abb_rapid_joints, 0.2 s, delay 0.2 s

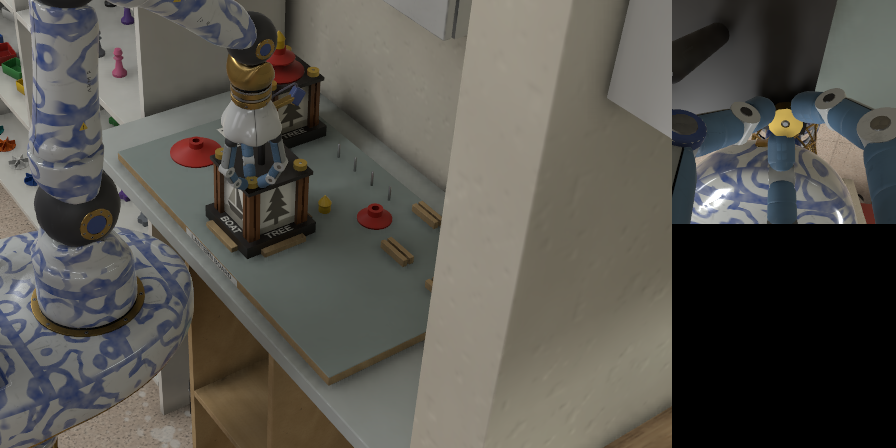R joints -2 -3 3 133 4 48 115, 359 36 157, 4 5 -100, -38 -92 -6, 15, tips 0 -15 146, 15 5 146, -14 6 145. Torso joints 549. Base. Camera -398 -1144 1173, 49 62 -62, 81 -58 5
MoveAbsJ [-2.1,-3.1,2.6,133.0,3.6,47.8,115.1], vmax, fine, tool0;
g_MoveTo 15.0;
Set_thumb [0.0,-15.0,146.2];
Set_index [15.1,5.1,146.3];
Set_middle [-14.2,6.3,145.3];
Set_torso [549.2];
Set_base [0.0,0.0,0.0];

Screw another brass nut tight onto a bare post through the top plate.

MoveAbsJ [-1.2,-3.2,3.6,133.1,3.6,47.6,135.7], vmax, fine, tool0;
g_MoveTo 0.5;
Set_thumb [0.0,-1.8,139.5];
Set_index [-7.0,3.9,136.0];
Set_middle [0.0,-4.6,136.3];
Set_base [-0.1,0.0,0.0];
